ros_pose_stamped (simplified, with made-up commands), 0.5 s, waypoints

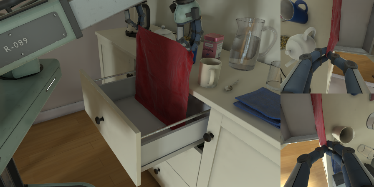R 634 170 995, 23 12 -97, 85 45 26, 0, tips 0 -7 146, 12 4 148, -12 2 147. L 466 483 992, 27 4 -96, -85 -46 -26, 0, tips 0 7 146, 12 -4 148, -12 -4 148. Camera 436 -549 1225, 3 87 -50, 100 -4 0
right_pose: {position: {x: 0.6342, y: 0.1698, z: 0.9954}, orientation: {x: 0.511, y: 0.849, z: 0.111, w: 0.068}}
right_gripper: {position: 0.0000}
right_thumb: {thumb_x: 0.0000, thumb_y: -0.0065, thumb_z: 0.1463}
right_index: {index_x: 0.0115, index_y: 0.0042, index_z: 0.1483}
right_middle: {middle_x: -0.0115, middle_y: 0.0019, middle_z: 0.1469}
left_pose: {position: {x: 0.4658, y: 0.4834, z: 0.9923}, orientation: {x: -0.848, y: 0.511, z: -0.105, w: 0.087}}
left_gripper: {position: 0.0000}
left_thumb: {thumb_x: 0.0000, thumb_y: 0.0068, thumb_z: 0.1462}
left_index: {index_x: 0.0115, index_y: -0.0039, index_z: 0.1476}
left_middle: {middle_x: -0.0115, middle_y: -0.0038, middle_z: 0.1475}

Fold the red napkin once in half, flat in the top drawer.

right_pose: {position: {x: 0.6184, y: 0.1628, z: 0.9847}, orientation: {x: 0.508, y: 0.854, z: 0.094, w: 0.057}}
right_thumb: {thumb_x: 0.0000, thumb_y: 0.0015, thumb_z: 0.1429}
right_index: {index_x: 0.0115, index_y: -0.0041, index_z: 0.1445}
right_middle: {middle_x: -0.0115, middle_y: -0.0042, middle_z: 0.1442}
left_pose: {position: {x: 0.4497, y: 0.4758, z: 0.9772}, orientation: {x: -0.854, y: 0.510, z: -0.078, w: 0.068}}
left_gripper: {position: 0.0001}
left_thumb: {thumb_x: 0.0000, thumb_y: -0.0017, thumb_z: 0.1426}
left_index: {index_x: 0.0115, index_y: 0.0037, index_z: 0.1451}
left_middle: {middle_x: -0.0115, middle_y: 0.0033, middle_z: 0.1448}
